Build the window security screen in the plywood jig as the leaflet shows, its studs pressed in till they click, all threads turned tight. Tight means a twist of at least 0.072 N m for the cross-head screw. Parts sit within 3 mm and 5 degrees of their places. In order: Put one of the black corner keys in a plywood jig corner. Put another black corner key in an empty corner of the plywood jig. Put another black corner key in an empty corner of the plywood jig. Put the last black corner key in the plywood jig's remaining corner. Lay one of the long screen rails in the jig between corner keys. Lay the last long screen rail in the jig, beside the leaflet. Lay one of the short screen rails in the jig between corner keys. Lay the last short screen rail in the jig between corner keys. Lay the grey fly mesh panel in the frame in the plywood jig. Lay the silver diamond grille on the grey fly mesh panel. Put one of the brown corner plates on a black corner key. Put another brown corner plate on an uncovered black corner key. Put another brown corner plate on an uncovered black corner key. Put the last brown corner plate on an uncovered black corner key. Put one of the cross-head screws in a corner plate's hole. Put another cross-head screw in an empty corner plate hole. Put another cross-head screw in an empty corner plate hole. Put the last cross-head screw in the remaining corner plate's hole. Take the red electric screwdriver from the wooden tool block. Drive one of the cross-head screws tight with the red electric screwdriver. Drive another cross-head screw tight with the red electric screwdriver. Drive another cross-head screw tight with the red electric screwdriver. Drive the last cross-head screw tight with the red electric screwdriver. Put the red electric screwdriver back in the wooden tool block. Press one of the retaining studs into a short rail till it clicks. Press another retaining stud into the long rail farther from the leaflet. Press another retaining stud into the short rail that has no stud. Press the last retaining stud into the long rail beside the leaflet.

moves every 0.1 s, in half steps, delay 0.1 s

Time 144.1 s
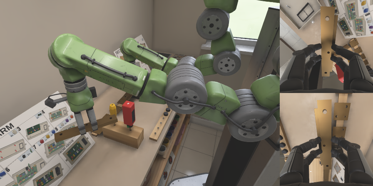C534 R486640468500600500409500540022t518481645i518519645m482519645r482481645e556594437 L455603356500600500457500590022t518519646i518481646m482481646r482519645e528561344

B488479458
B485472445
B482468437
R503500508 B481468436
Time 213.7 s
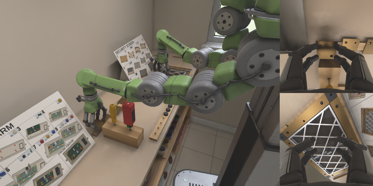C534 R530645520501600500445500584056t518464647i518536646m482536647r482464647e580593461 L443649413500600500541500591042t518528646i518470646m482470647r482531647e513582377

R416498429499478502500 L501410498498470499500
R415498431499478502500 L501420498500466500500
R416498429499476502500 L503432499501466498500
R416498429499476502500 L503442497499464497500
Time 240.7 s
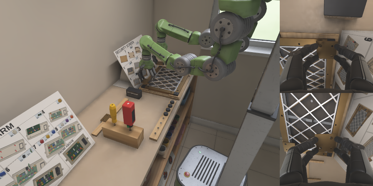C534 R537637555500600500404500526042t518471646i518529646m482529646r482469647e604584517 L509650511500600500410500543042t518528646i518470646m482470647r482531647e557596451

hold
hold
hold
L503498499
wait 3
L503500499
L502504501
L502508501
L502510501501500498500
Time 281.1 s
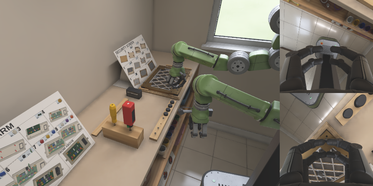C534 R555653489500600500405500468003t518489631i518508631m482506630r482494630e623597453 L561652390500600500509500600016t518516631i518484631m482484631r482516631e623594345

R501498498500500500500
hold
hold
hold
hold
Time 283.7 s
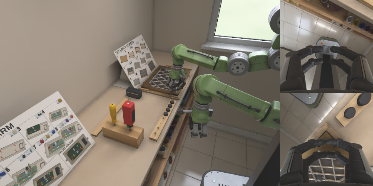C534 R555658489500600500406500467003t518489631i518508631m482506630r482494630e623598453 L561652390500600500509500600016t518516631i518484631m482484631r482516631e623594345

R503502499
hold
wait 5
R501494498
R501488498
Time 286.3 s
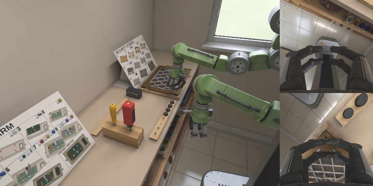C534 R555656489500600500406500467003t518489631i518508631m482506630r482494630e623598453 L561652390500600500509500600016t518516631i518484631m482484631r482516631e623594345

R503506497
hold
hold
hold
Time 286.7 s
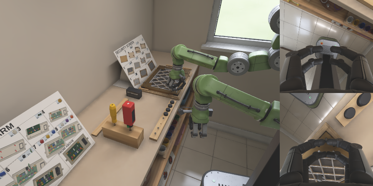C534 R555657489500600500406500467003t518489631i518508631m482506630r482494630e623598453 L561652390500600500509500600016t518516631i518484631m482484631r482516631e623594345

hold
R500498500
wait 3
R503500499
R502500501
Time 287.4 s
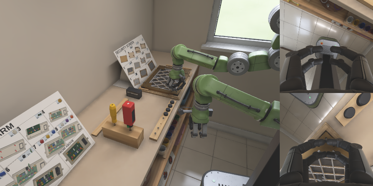C534 R555657489500600500406500467003t518489631i518508631m482506630r482494630e623598453 L561652390500600500509500600016t518516631i518484631m482484631r482516631e623594345

R502502501
R500504500
R501504498
R501502498
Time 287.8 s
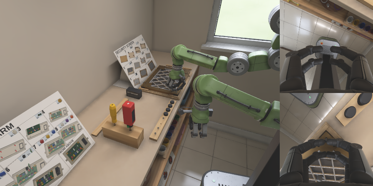C534 R555658489500600500406500467003t518489631i518508631m482506630r482494630e623598453 L561652390500600500509500600016t518516631i518484631m482484631r482516631e623594345

R503502499
hold
hold
hold
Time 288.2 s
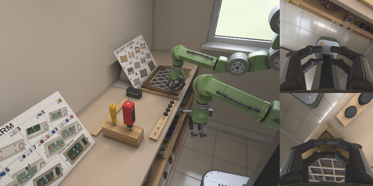C534 R555659489500600500406500467003t518489631i518508631m482506630r482494630e623599453 L561652390500600500509500600016t518516631i518484631m482484631r482516631e623594345

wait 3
R501500498
hold
R501502498
R503502499
R503502499
R503504499
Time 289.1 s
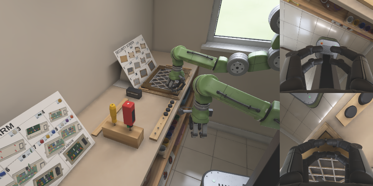C534 R555659489500600500406500467003t518489631i518508631m482506630r482494630e623599453 L561652390500600500509500600016t518516631i518484631m482484631r482516631e623594345

hold
hold
hold
hold
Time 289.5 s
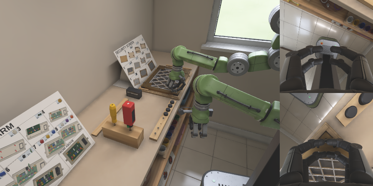C534 R555659489500600500406500467003t518489631i518508631m482506630r482494630e623599453 L561652390500600500509500600016t518516631i518484631m482484631r482516631e623594345

hold
R503500499
hold
R503498499
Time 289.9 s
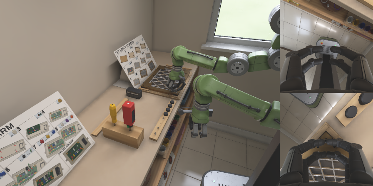C534 R555659489500600500406500467003t518489631i518508631m482506630r482494630e623599453 L561652390500600500509500600016t518516631i518484631m482484631r482516631e623594345

hold
R503500499
hold
R503502499
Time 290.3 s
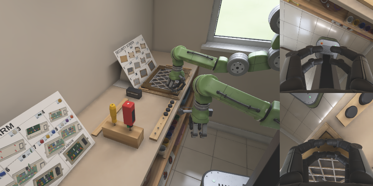C534 R555659489500600500406500467003t518489631i518508631m482506630r482494630e623599453 L561652390500600500509500600016t518516631i518484631m482484631r482516631e623594345

R503502499
hold
hold
hold
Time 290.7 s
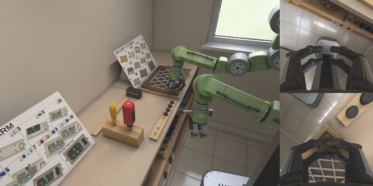C534 R555660489500600500406500467003t518489631i518508631m482506630r482494630e624599453 L561652390500600500509500600016t518516631i518484631m482484631r482516631e623594345

hold
hold
R501500498
R501502498
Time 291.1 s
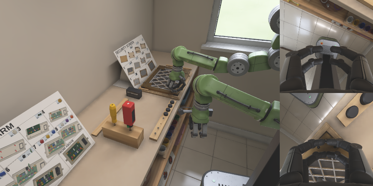C534 R555660489500600500406500467003t518489631i518508631m482506630r482494630e623599453 L561652390500600500509500600016t518516631i518484631m482484631r482516631e623594345

R503502499
R503502499i500495497m500497498r500503498
Rt500501499i500498499m500499499r500501499
Rt500499500i500500499m500501500r500499500
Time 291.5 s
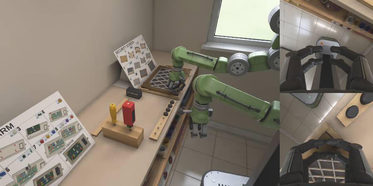C534 R555660489500600500405500467003t518490631i518509631m482506630r482494630e623599453 L561652390500600500509500600016t518516631i518484631m482484631r482516631e623594345

Rt500498500i500501499r500499500
Rt500497501i500502500m500502500r500498500
Rt500496500i500502500m500503500r500497500
Rt500494500i500506500m500507500r500493500
Rt500497500i500506500m500507501r500493501
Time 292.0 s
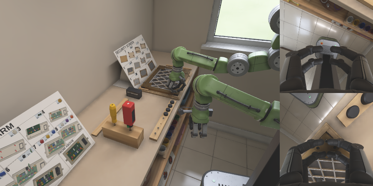C534 R555661489500600500406500467009t518486631i518511631m482509630r482491630e624599453 L561652390500600500509500600016t518516631i518484631m482484631r482516631e623594345

hold
Ri500502500
hold
Rm500501500r500499500
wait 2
R503484499
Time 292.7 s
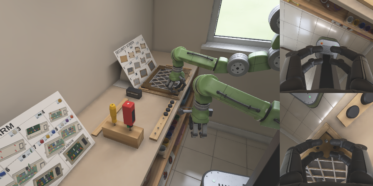C534 R555661489500600500406500467016t518484631i518516631m482516631r482484631e624599453 L561652390500600500509500600016t518516631i518484631m482484631r482516631e623594345

R501472498500498500500
R496472489500492500500
R491478476500484500500
R487484466500474500500
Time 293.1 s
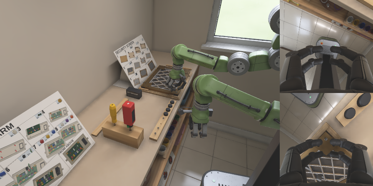C534 R554656487500600500407500463016t518484631i518516631m482516631r482484631e623598453 L561652390500600500509500600016t518516631i518484631m482484631r482516631e623594345

R483488460500466500500
R480492456500464500500
R479494453500462500500
R479494453500462500500e487508490 Le500498500
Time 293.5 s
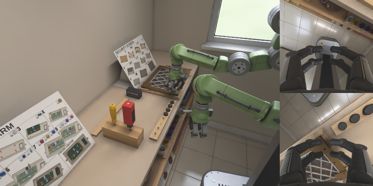C534 R550654479500600500419500441016t518484631i518516631m482516631r482484631e622597450 L561652390500600500509500600016t518516631i518484631m482484631r482516631e623594345

R479496453500462500500
R480498452498462499500
R479496453497462501500
R479498453499462502500
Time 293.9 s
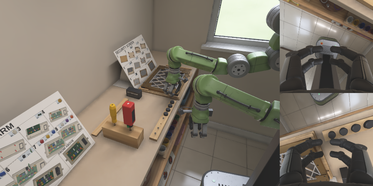C534 R545653468500600500439500421016t518484631i518516631m482516631r482484631e619598448 L561652390500600500509500600016t518516631i518484631m482484631r482516631e623594345

R480500452500462500500
R480500452500462500500
R481500454500462500500
R479500453499462502500
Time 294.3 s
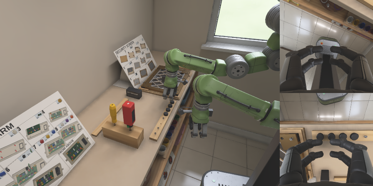C534 R541653458500600500464500407016t518484631i518516631m482516631r482484631e616599445 L561652390500600500509500600016t518516631i518484631m482484631r482516631e623594345

R479502453499462502500
R481502454500462500500
R481502454500462500500
R479504453500462500500
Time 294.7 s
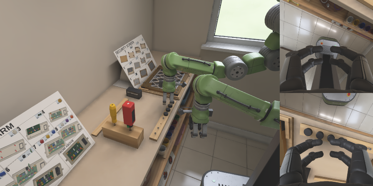C534 R536654448500600500493500400016t518484631i518516631m482516631r482484631e612599442 L561652390500600500509500600016t518516631i518484631m482484631r482516631e623594345

R479504453499462502500
R479504453499462502500
R481506454500462500500
R482508452498462499500
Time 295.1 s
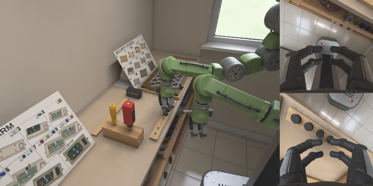C534 R531655438500600500522500402016t518484631i518516631m482516631r482484631e607599439 L561652390500600500509500600016t518516631i518484631m482484631r482516631e623594345

R481512454497462501500
R481514459499466502500
R484516462499470502500
R492520474499480502500
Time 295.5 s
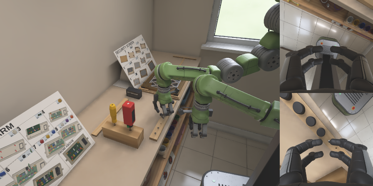C534 R527658429501600500547500412016t518484631i518516631m482516631r482484631e603598435 L561652390500600500509500600016t518516631i518484631m482484631r482516631e623594345

R497524488500490500500
R500516496500496500500
hold
hold
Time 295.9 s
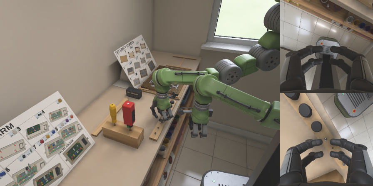C534 R525662426501600500554499416016t518484631i518516631m482516631r482484631e602599434 L561652390500600500509500600016t518516631i518484631m482484631r482516631e623594345

hold
hold
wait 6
R502506501
R502512501
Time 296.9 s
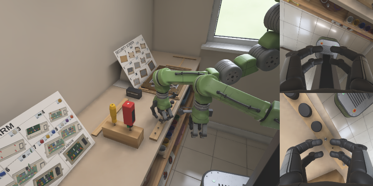C534 R526663426501600500554500416016t518484631i518516631m482516631r482484631e602599434 L561652390500600500509500600016t518516631i518484631m482484631r482516631e623594345

R502512501
R502510501501500503500
hold
hold
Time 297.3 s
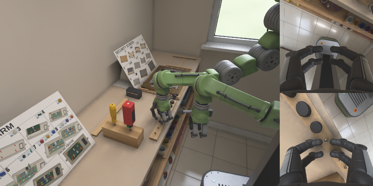C534 R525665426500600500554500416016t518484631i518516631m482516631r482484631e602601434 L561652390500600500509500600016t518516631i518484631m482484631r482516631e623594345

hold
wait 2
Rt500505500i500495500m500495500r500505500
hold
Rt500505500i500495500m500495500r500505500
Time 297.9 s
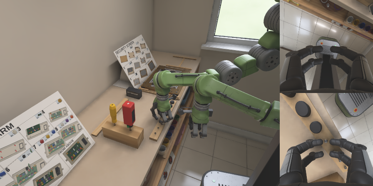C534 R525665426500600500554500416009t518488631i518513631m482513631r482487631e603601434 L561652390500600500509500600016t518516631i518484631m482484631r482516631e623594345

Rt500504500i500495500m500495500r500505500
Rt500503500i500495500m500495500r500505500
Rt500499500i500499500m500495500r500505500
Rt500500499i500499499m500499499r500501499
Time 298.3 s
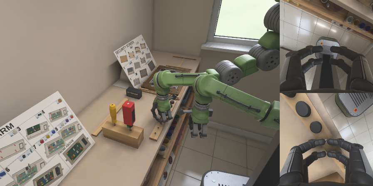C534 R525665426500600500554500416004t518490631i518510631m482507631r482493631e602600434 L561652390500600500509500600016t518516631i518484631m482484631r482516631e623594345

Rt500502498i500496498m500498498r500503498
Rt500504498i500494497m500496497r500504497
hold
Rt500504498m500496498r500504497
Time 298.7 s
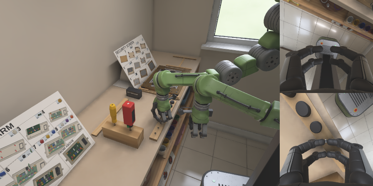C534 R525665426500600500554500416003t518490630i518509630m482506629r482494629e602600434 L561652390500600500509500600016t518516631i518484631m482484631r482516631e623594345

Ri500494497m500496498
Rr500504498
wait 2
R503494499
R503486499
R500476500
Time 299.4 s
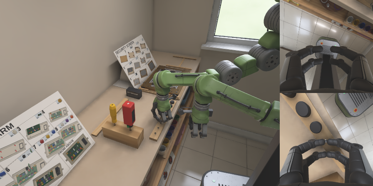C534 R526665426500600500554500416003t518490631i518509631m482506629r482494630e603600434 L561652390500600500509500600016t518516631i518484631m482484631r482516631e623594345

R503470503
R512466521
R524462544500502500500
R533466568
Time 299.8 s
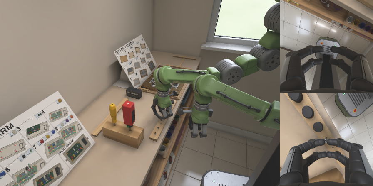C534 R527658429499600500553501416003t518490631i518509631m482506629r482494630e605599436 L561652390500600500509500600016t518516631i518484631m482484631r482516631e623594345

R541474584499504497500
R548482594499506497500
R549484596501506498500
R549488596501504498500
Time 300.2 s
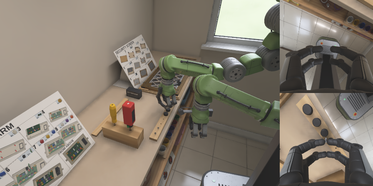C534 R536653447500600499550500414003t518490631i518509631m482506629r482494630e613600443 L561652390500600500509500600016t518516631i518484631m482484631r482516631e623594345

R549490596500504500500
R550490599503506499500
R549490596503506499500
R549492596501506498500
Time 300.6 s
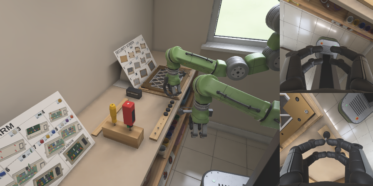C534 R546651469500600500547500412003t518490631i518509631m482506629r482494630e620601449 L561652390500600500509500600016t518516631i518484631m482484631r482516631e623594345

R549492596
R551494597503504499500
R549496596502506501500
R549496596500506500500
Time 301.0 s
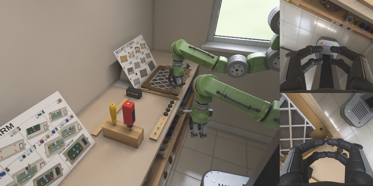C534 R556649490500600500544500410003t518490631i518509631m482506629r482494630e623601455 L561652390500600500509500600016t518516631i518484631m482484631r482516631e623594345

R549494596501504498500
R549494596503504499500
R550496595503506499500
R550498595503506499500
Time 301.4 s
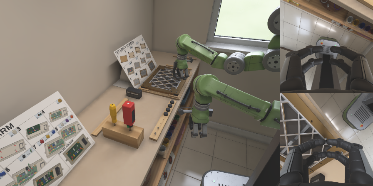C534 R566649511500600499541499409003t518490631i518509631m482506629r482494630e624600463 L561652390500600500509500600016t518516631i518484631m482484631r482516631e623594345

R549498596502506501500
R549498596502506501500
R547498596
R549500596503504499500
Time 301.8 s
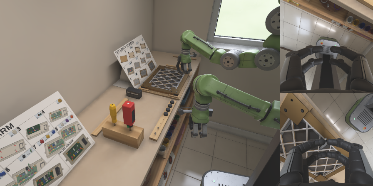C534 R577649532500600499537499407003t518490631i518509631m482506629r482494630e624598475 L561652390500600500509500600016t518516631i518484631m482484631r482516631e623594345

R548502594503506499500
R543506585
R537508574504504502500
R524514548
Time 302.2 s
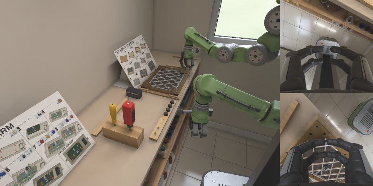C534 R586651552500600499534499406003t518490631i518509631m482506629r482494630e624595487 L561652390500600500509500600016t518516631i518484631m482484631r482516631e623594345

R514516524503502499500
R506510507
hold
hold
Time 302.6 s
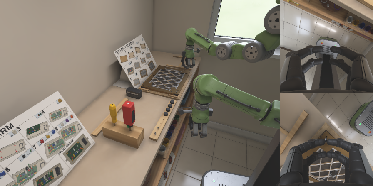C534 R589653558500600499533499406003t518490631i518509631m482506629r482494630e624595489 L561652390500600500509500600016t518516631i518484631m482484631r482516631e623594345

R499498497502500501500
hold
hold
hold
R502498496
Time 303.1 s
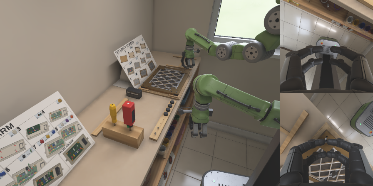C534 R589654558500600500533500406003t518490631i518509631m482506629r482494630e624595489 L561652390500600500509500600016t518516631i518484631m482484631r482516631e623594345

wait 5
R500496496
hold
hold
hold
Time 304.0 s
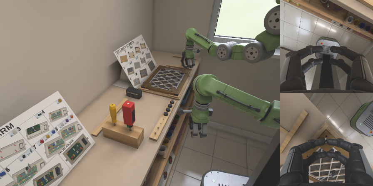C534 R589653558500600500533500406003t518490631i518509631m482506629r482494630e624595489 L561652390500600500509500600016t518516631i518484631m482484631r482516631e623594345

R502506496
R502514496
R502516496
R502514496
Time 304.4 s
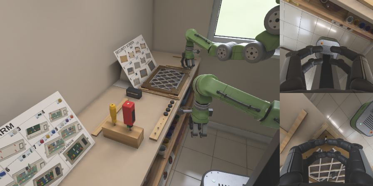C534 R589655557500600500533500406003t518490631i518509631m482506629r482494630e624596489 L561652390500600500509500600016t518516631i518484631m482484631r482516631e623594345

hold
hold
hold
hold
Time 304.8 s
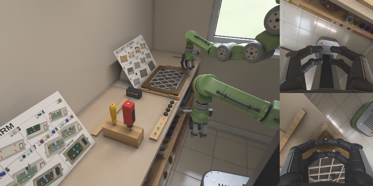C534 R589657557500600500533500406003t518490631i518509631m482506629r482494630e624596489 L561652390500600500509500600016t518516631i518484631m482484631r482516631e623594345

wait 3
R501500498
R503502499
R503502499
R501502498
R502502496
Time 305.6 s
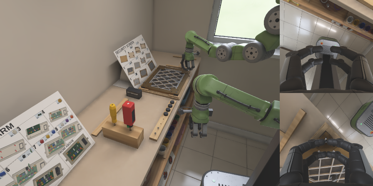C534 R589658558500600500533500406003t518490631i518509631m482506629r482494630e624597489 L561652390500600500509500600016t518516631i518484631m482484631r482516631e623594345

hold
R501500498
R501500498
hold
